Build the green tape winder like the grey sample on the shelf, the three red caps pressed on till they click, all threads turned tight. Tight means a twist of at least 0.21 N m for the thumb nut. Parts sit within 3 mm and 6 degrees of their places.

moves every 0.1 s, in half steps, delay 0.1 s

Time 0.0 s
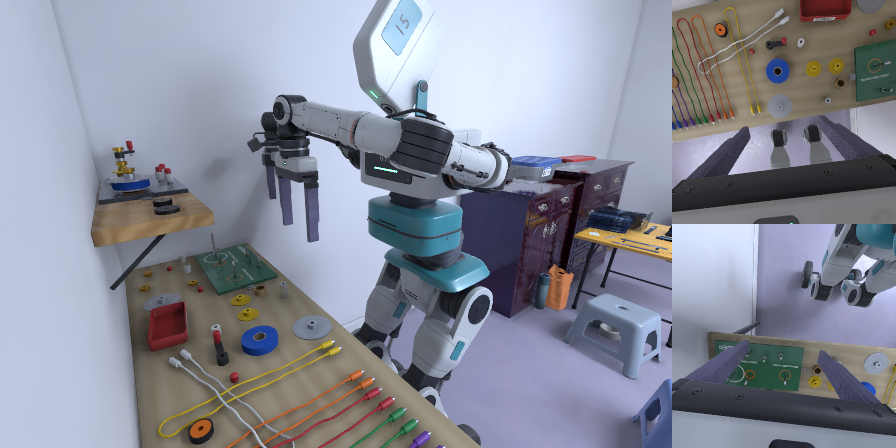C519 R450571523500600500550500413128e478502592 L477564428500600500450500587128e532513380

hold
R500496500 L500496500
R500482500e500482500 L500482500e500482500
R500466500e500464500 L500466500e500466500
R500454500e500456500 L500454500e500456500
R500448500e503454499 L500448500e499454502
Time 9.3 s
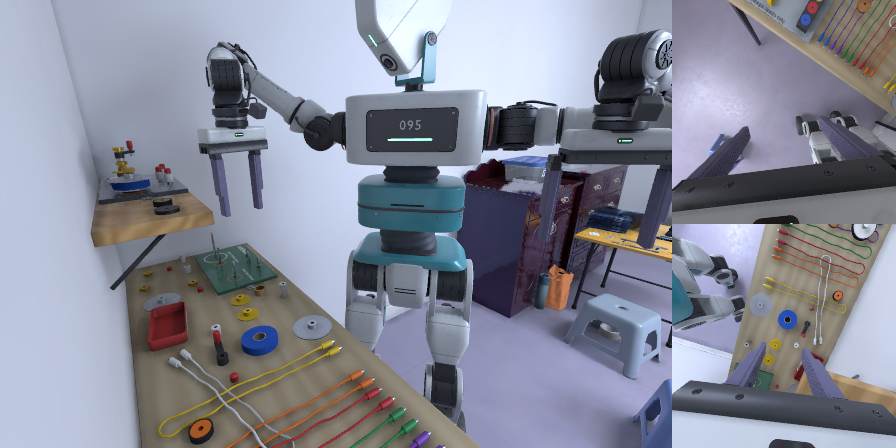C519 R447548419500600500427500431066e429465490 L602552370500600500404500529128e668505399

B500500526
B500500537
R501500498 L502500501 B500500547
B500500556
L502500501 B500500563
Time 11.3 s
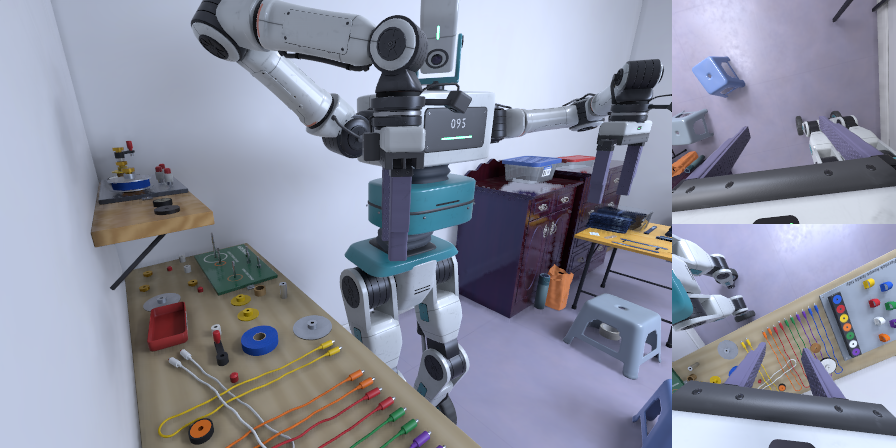C519 R519548361500600500498500400066e456464398 L663552436500600500412500452128e689505504

hold
hold
hold
R495516491501502496500
R490536480500504492500
R481558466500506485500
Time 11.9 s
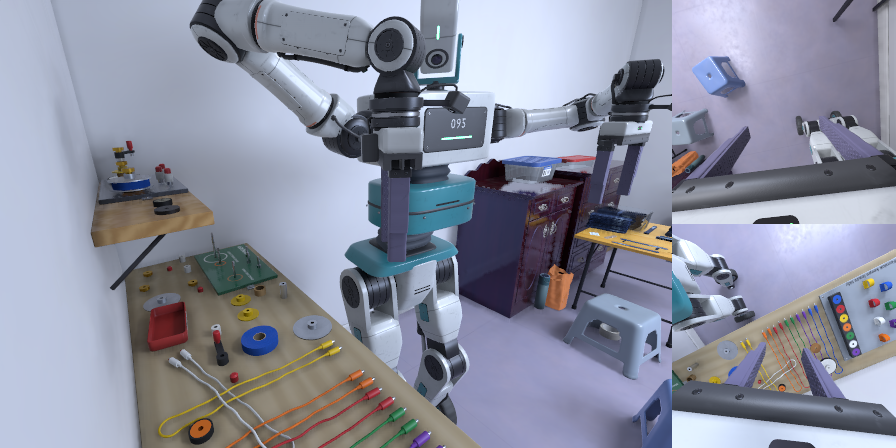C519 R518551360502600500496500400066e453468398 L663552436500600500412500453128e689505503

R476576457498508482500
R472588452498508480500
R472590450498508480500
R472588450498508480500
R472588450496510480500e481560500
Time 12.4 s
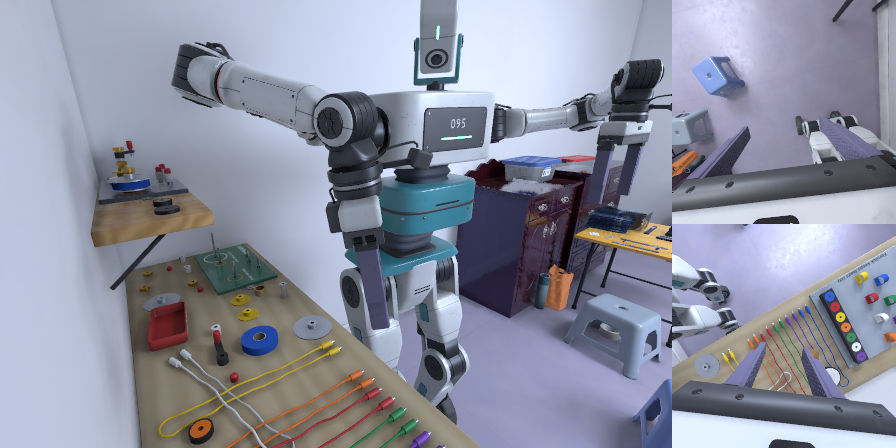C519 R512570349518598499490501401066e444485396 L663552436500600500412500453128e689505503

R471588448494510481500e487548500
R471586448494508481500
R471586446496508480500
R471586446496510480500
R469586447494510481500
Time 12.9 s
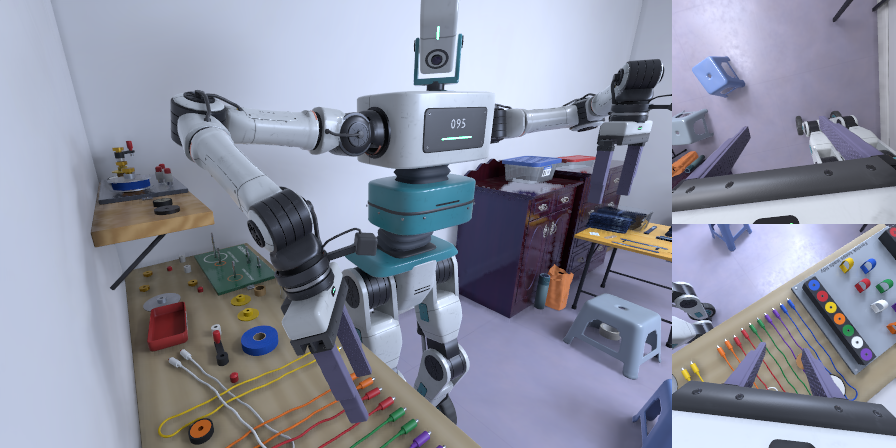C519 R504595335537593494482501402066e440503396 L663552436500600500412500453128e689505503

R469584447494510481500
R472580452495510483500
R479570459493508485500
R485552471495506491500
R493534483498504494500
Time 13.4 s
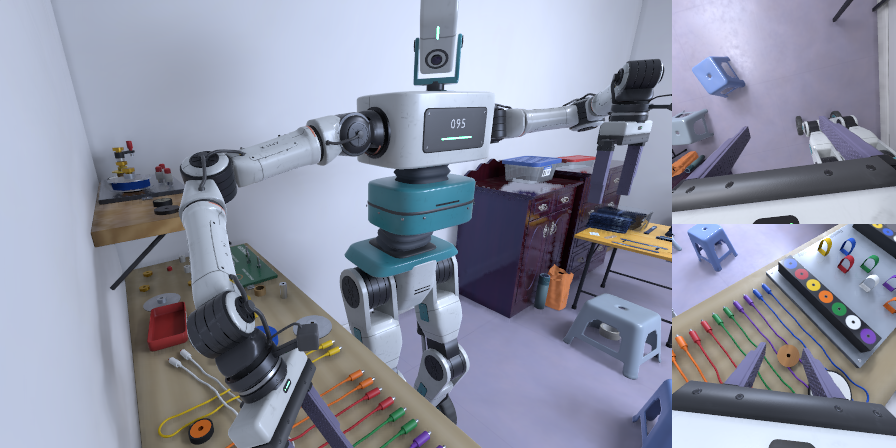C519 R496619321553584486474500404066e443531396 L663552436500600500412500453128e689505503

R496516493
R499504498
hold
hold
R510510497
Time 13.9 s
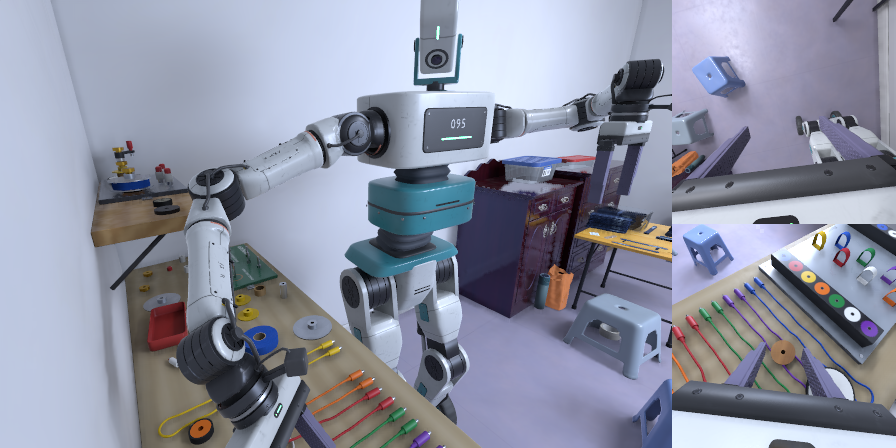C519 R495622320554583485473500404066e444534396 L663552436500600500412500453128e689505503

R517520495
R513522496
R506520498
R500512500498500501500
hold
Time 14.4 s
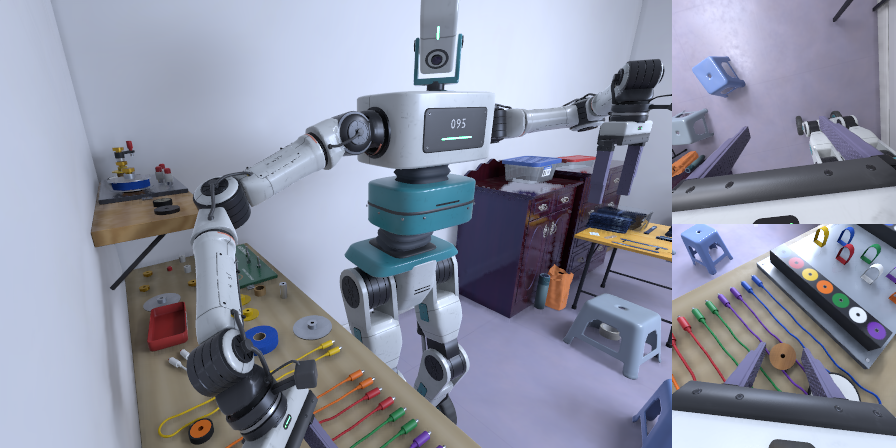C519 R498627319554583485473500404066e446538395 L663552436500600500412500453128e689505503

hold
R501500502500500500475
hold
R500500500
hold
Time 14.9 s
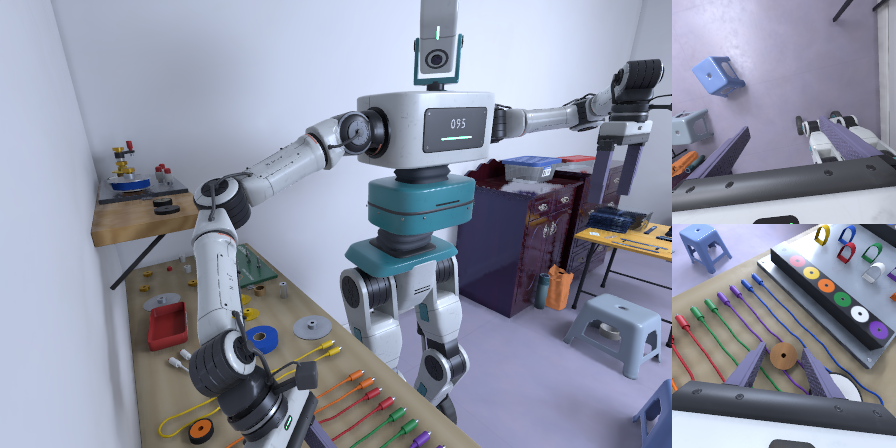C519 R498627319554583484472500404066e446538395 L663552436500600500412500453128e689505503

hold
hold
hold
hold
R502500499500500500490e502512506
Re506528513
